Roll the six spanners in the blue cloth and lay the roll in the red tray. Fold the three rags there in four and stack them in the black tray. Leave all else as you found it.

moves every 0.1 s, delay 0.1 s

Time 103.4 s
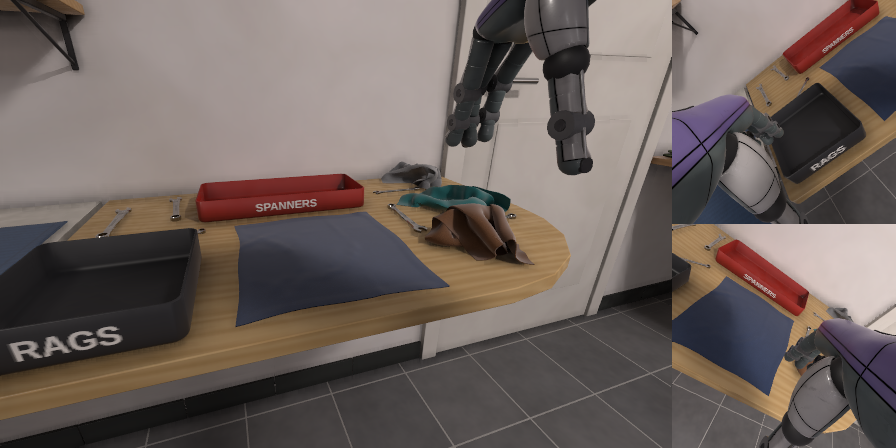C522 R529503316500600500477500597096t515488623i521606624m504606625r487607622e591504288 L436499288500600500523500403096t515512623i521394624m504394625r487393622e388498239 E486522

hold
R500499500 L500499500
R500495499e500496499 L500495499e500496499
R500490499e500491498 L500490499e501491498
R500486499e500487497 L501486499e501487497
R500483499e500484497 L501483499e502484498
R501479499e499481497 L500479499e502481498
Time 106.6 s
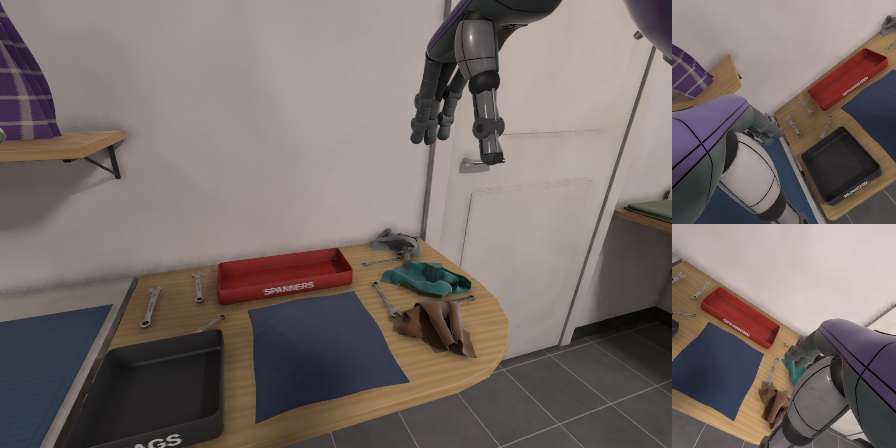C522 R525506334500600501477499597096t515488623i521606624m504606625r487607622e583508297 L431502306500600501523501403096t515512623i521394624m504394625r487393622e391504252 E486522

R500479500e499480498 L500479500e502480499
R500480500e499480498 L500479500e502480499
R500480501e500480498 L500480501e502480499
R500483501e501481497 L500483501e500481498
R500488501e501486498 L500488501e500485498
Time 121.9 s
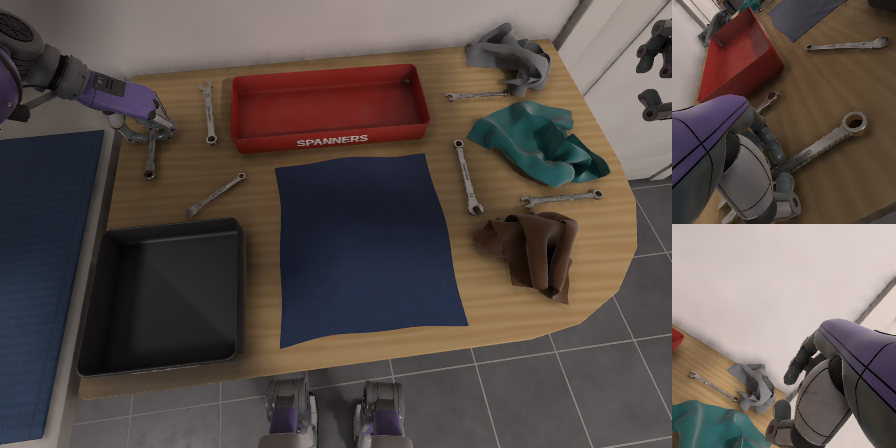C566 R588571333496591542491458590009t517530606i518564608m506543575r490540566e623519225 L413623354500600500401500486003t517467607i518441608m506457574r490460566e398549288 E500566

Lt500501500i500501500
Lt501499499i501502499m500500499r500500499
Lt501497498i501503498m500500497r500500497
L499501499
Lt500497499i500504499m500500497r500500497
Lt500497499m500500497r500500497
L500501500m500500497r500500497
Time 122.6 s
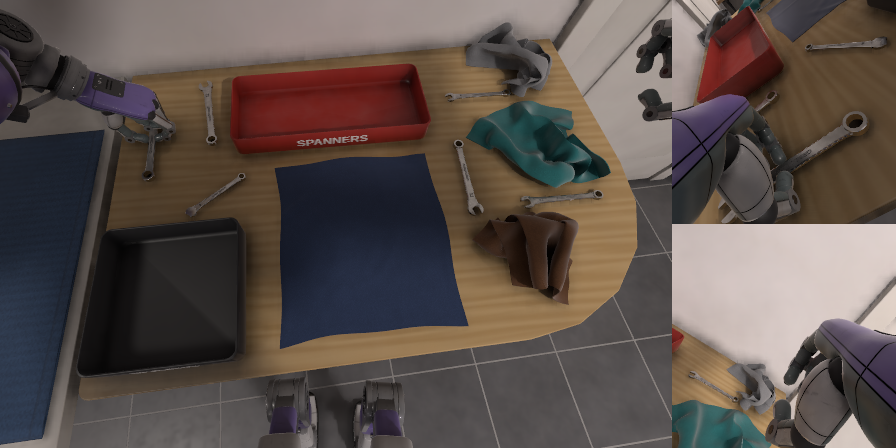C566 R588571333496591542491458590009t517530606i518564608m506543575r490540566e623519225 L413623354499600500401499486002t518466606i519443607m506457571r490460562e398549287 E500566

L500502500m500500497r500499498
hold
L500501500m500499498r500499499
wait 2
L500497500
L500493500
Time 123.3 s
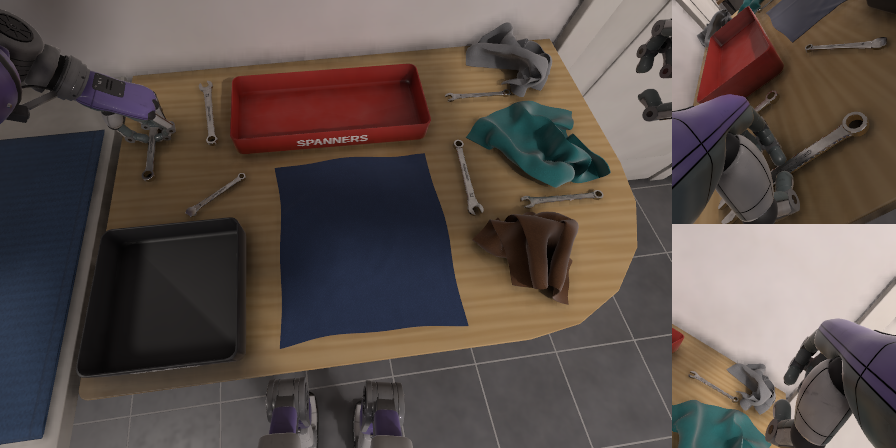C566 R588571333496591542491458590009t517530606i518564608m506543575r490540566e623519225 L413622354499600500401499486002t518466606i518443608m506456566r490459559e397549287 E500566

L500491500
L500490500t500495498i501505498m500500499r500499499
L500490500
L500490500m500499498r500499498
hold
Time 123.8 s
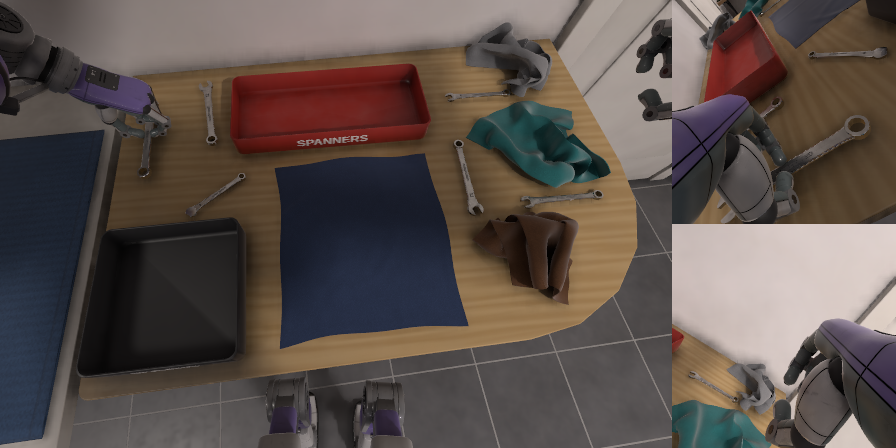C566 R588571333496591542491458590009t517530606i518564608m506543575r490540566e623519225 L413618354499600500401499486002t517466607i519443608m506455565r490458558e395547286 E500566

L500497501
Lm500500499r500499499
hold
L501499499500499500500
L504495493500498500500
